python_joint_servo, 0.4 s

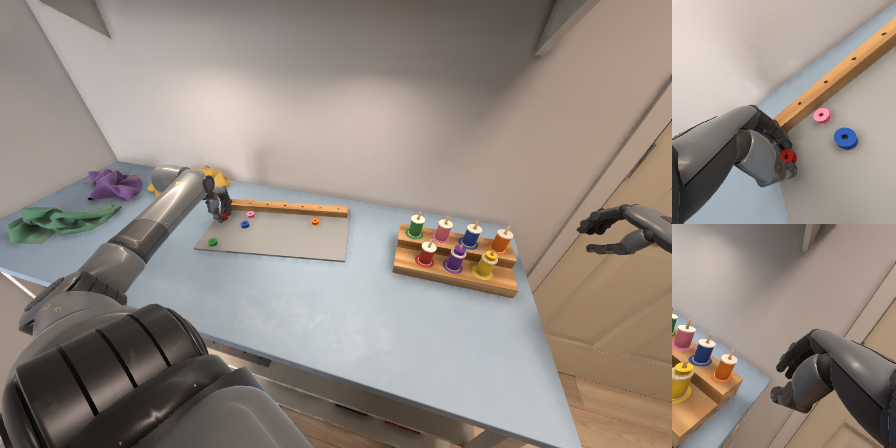R joints 52 35 -28 78 74 -47 -8, 758 -81 180, 23 44 -87, 71 53 46, 23, tips 17 27 123, 25 66 125, 6 66 125, -14 67 121. L joints -18 61 30 78 61 -56 2, 382 772 25, 3 1 -100, -85 -53 -3, 20, tips 16 -28 124, 25 -64 125, 6 -64 125, -13 -40 66. Torso joints 584. Base. Head 41 40. Camera 114 55 548, 58 50 -64, 66 -75 0
right.servo_j([0.911, 0.616, -0.482, 1.362, 1.289, -0.827, -0.139])
right.gripper.move(0.023)
right.move_thumb(0.017, 0.027, 0.123)
right.move_index(0.025, 0.066, 0.125)
right.move_middle(0.006, 0.066, 0.125)
right.move_ring(-0.014, 0.067, 0.121)
left.servo_j([-0.309, 1.069, 0.528, 1.359, 1.058, -0.973, 0.035])
left.gripper.move(0.020)
left.move_thumb(0.016, -0.028, 0.124)
left.move_index(0.025, -0.064, 0.125)
left.move_middle(0.006, -0.064, 0.125)
left.move_ring(-0.013, -0.040, 0.066)
torso.move(0.584)
base.move(0.000, 0.000, 0.000)
head.move(0.715, 0.697)

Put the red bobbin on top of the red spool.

right.servo_j([0.910, 0.617, -0.481, 1.364, 1.290, -0.828, -0.139])
right.move_ring(-0.015, 0.067, 0.121)
left.servo_j([-0.323, 1.082, 0.554, 1.380, 1.066, -0.998, 0.044])
left.gripper.move(0.004)
left.move_thumb(0.017, -0.034, 0.122)
left.move_index(0.025, -0.060, 0.124)
left.move_middle(0.006, -0.062, 0.124)
left.move_ring(-0.013, -0.040, 0.063)
head.move(0.714, 0.697)
